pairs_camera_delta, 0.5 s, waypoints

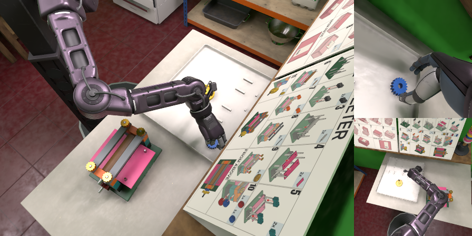R 119 64 806, 6 49 87, 60 68 -42, 52, tips 13 7 105, 20 71 106, 6 71 105, -8 34 56, -18 33 50. Base. Camera 802, -4 -48 -88

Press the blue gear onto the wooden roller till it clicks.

position x=+2 y=+19 z=+34 grip=-1 thumb thumb_x=+0 thumb_y=+0 thumb_z=+0 middle middle_x=+0 middle_y=+0 middle_z=+0 ring ring_x=+0 ring_y=+0 ring_z=+0 little little_x=+0 little_y=+0 little_z=-1 | base forward=+0 left=+0 turn_left=+0.0
